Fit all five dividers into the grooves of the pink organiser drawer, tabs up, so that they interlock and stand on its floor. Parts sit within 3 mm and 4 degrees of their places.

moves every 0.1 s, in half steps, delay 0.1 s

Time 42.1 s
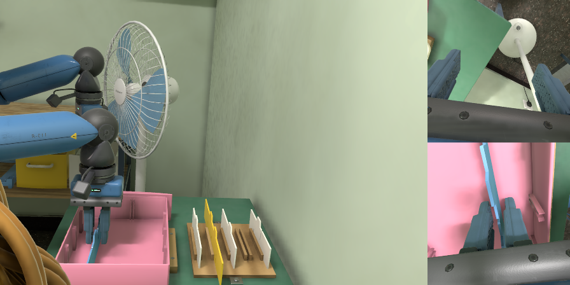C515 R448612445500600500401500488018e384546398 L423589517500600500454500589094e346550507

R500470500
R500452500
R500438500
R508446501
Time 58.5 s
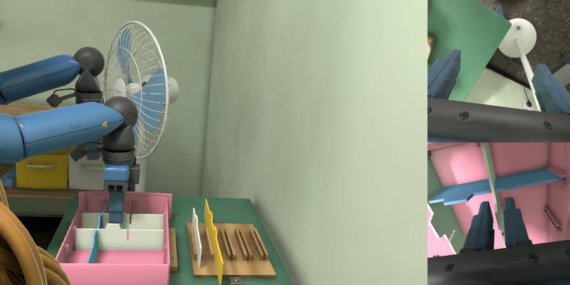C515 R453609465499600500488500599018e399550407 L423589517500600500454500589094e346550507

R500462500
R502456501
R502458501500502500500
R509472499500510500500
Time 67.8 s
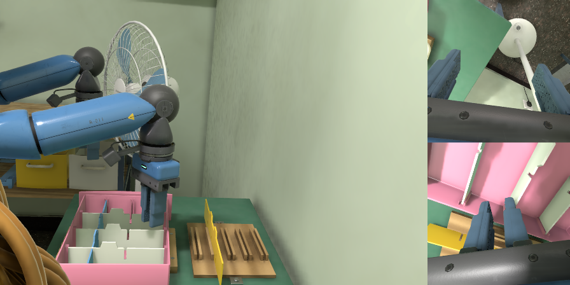C515 R479598445499600499426500568018e409550415 L423589517500600500454500589094e346549507

R566500551501438498500
R566500551500438500500
R564498550500440500500
R560500549501442498500
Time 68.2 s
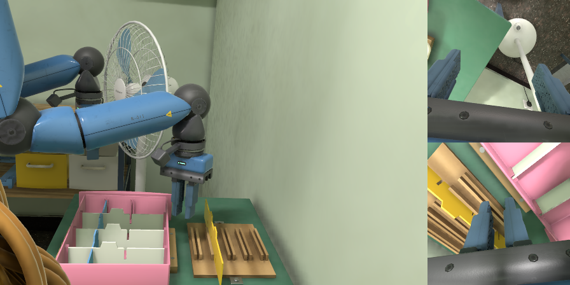C515 R494598456499600499403499526018e424547423 L423589517500600500454500589094e346549507

R556502543503446499500
R539504531502460501500
R523508518500476500500
R510522508
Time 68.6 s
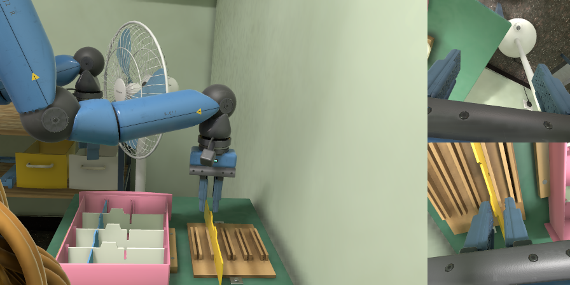C515 R504599465499600500400499491018e434543428 L423589517500600500454500589094e346549507

R504534502501498498500
R500536500
R498530499
R498516499
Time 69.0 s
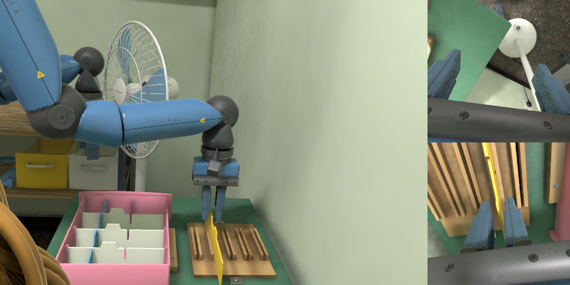C515 R505606465500600500401500488018e434543428 L423589517500600500454500589094e346549507

hold
R500500500
hold
R500498500500500500482
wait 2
R500500500
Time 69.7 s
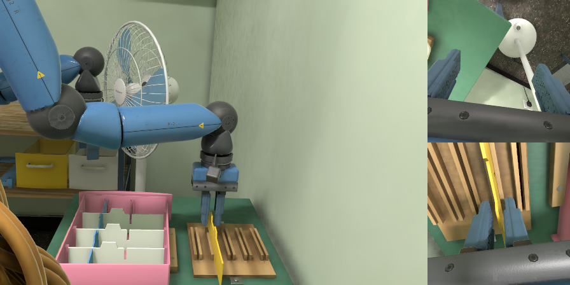C515 R505608465500600500401500488018e434543428 L423589517500600500454500589094e346549507

hold
hold
R500496500
R500478500
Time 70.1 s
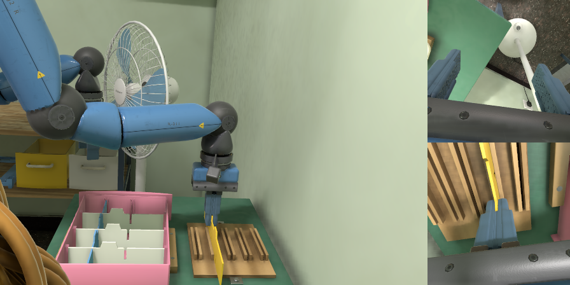C515 R505608465500600500401500488002e434543428 L423589517500600500454500589094e346549507

R500458500
R500440500
R496430498
R486442497
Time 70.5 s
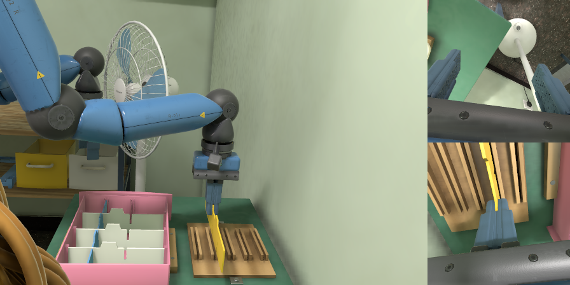C515 R505595465500600500401500488002e434543428 L423589517500600500454500589094e346549507

R472462495
R446478490
R424488486
R414496482
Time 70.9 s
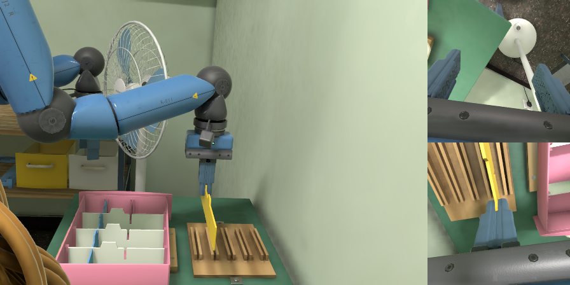C515 R496589463500600500401500489002e425547424 L423589517500600500454500589094e347550507

R414500482
R414500484
R415500485
R420504484
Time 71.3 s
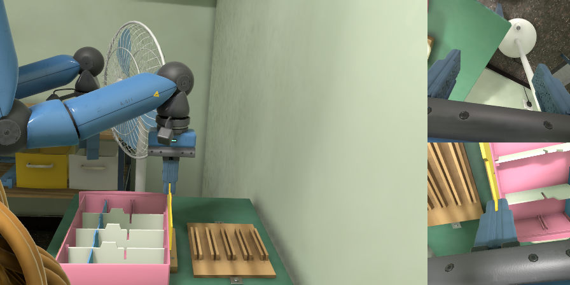C515 R477589459500600500401500488002e410550416 L423589517500600500454500589094e346549507

R428508485
R446512489
R468516493
R486510498
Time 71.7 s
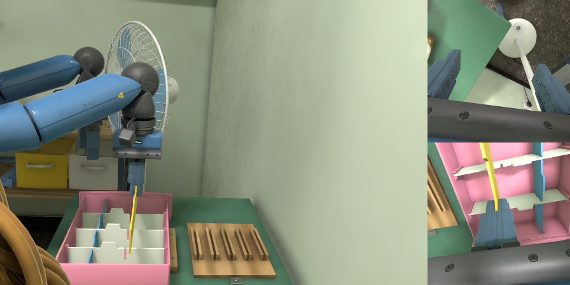C515 R463591456500600500401500488002e400550409 L423589517500600500454500589094e347549507

R496504498
hold
hold
R499506502
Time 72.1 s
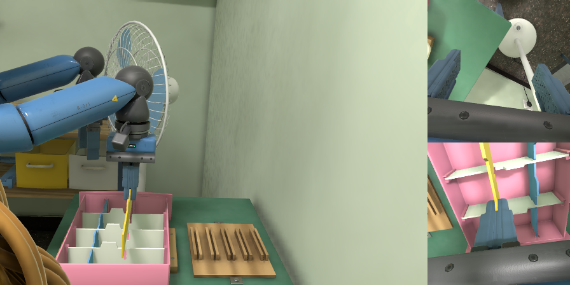C515 R462592456500600500401500488002e399550409 L423589517500600500454500589094e346549507

R499516502
R500524500
R500530500
R500536500
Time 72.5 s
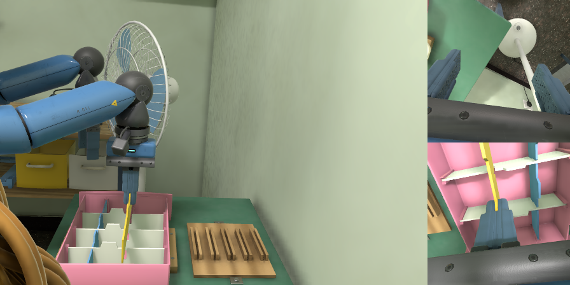C515 R462596456500600500401500488002e399550409 L423589517500600500454500589094e346549507

R500540500
R500540500
R500536500
R500528500
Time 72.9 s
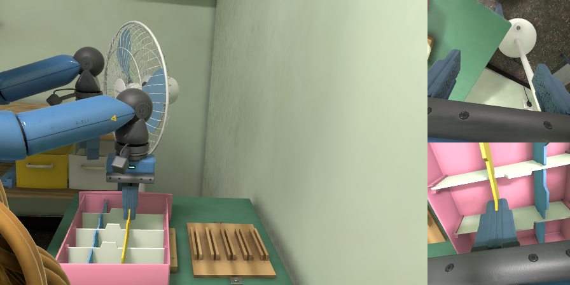C515 R462605457500600500401500488002e398550408 L423589517500600500454500589094e346549507

R500518500
R500508500
hold
hold
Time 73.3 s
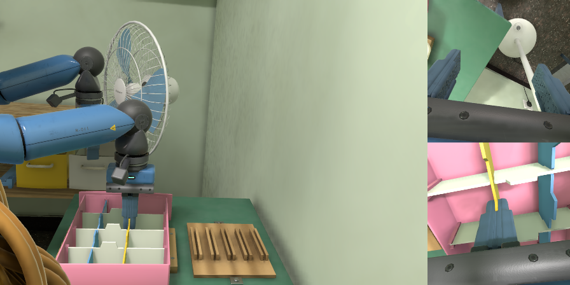C515 R462609457500600500401500488002e398550408 L423589517500600500454500589094e346549507

R500502500500500500538
hold
hold
hold
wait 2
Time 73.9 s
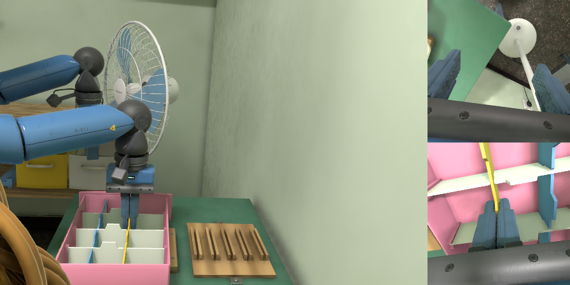C515 R462609457500600500401500488020e398550408 L423589517500600500454500589094e346550507

hold
hold
R500490500
R500472500
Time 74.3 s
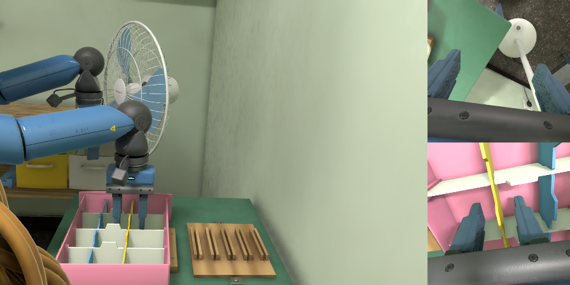C515 R462608457500600500401500488040e398550408 L423589517500600500454500589094e346550507

R500452500
R500432500
R500422500
R500426500
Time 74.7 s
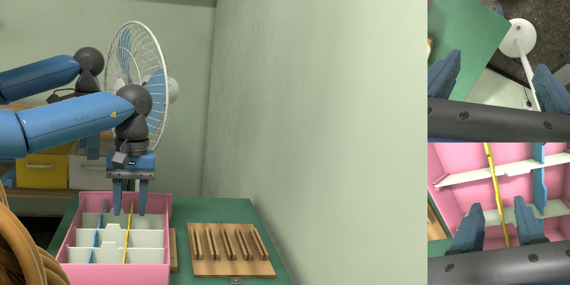C515 R462596457500600500401500488040e399550409 L423589517500600500454500589094e346549507

R500440500
R500458500
R500476500
R500490500
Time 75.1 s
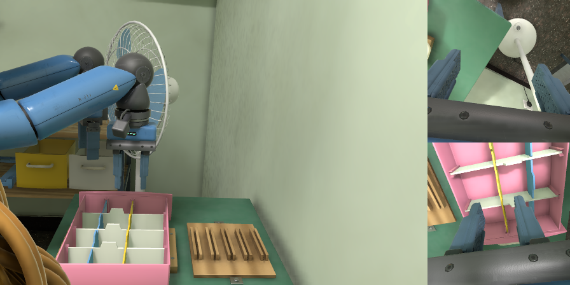C515 R462585457500600500401500488040e401550410 L423589517500600500454500589094e346549507

hold
hold
hold
hold
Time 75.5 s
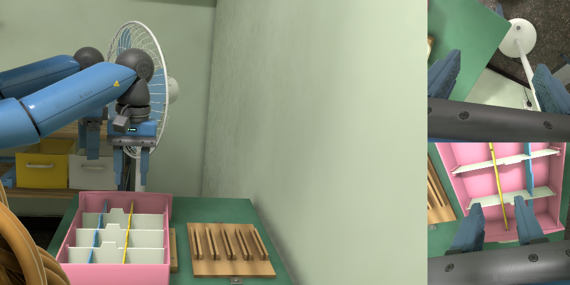C515 R462584457500600500401500488040e401550410 L423589517500600500454500589094e346549507

hold
hold
hold
hold
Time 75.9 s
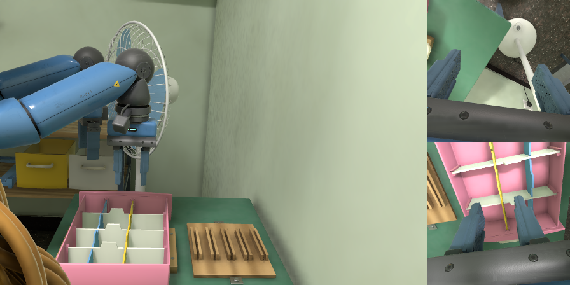C515 R462584457500600500401500488040e401550410 L423589517500600500454500589094e346549507

hold
hold
hold
hold
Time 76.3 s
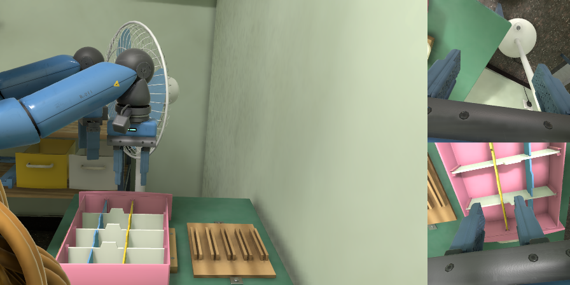C515 R462584457500600500401500488040e401550410 L423589517500600500454500589094e346549507

done
